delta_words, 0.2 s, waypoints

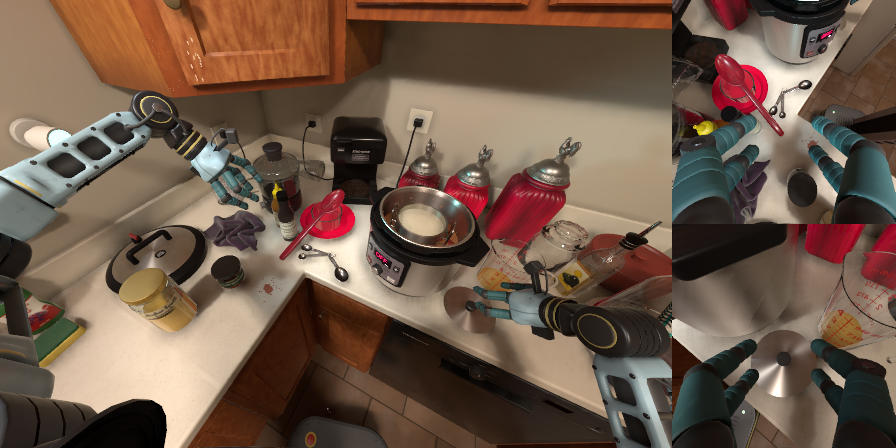R 379 501 258, -9 76 64, 99 0 15, 55, tips 19 -36 131, 19 36 131, -19 39 131, -19 -37 131. L -208 331 444, 57 82 6, 11 0 -99, 57, tips 18 36 131, 19 -36 131, -19 -36 131, -19 36 131. Base. Head 10 45. Camera 623, 0 71 71, 100 0 0

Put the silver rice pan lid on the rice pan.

R down 8 away 2 tipaway 0 close 13t500508499i500490499m500488499r500511499 L right 0 tipaway 0 open 1t500500500i500500500m500500501r500500500 B500500500 E499500
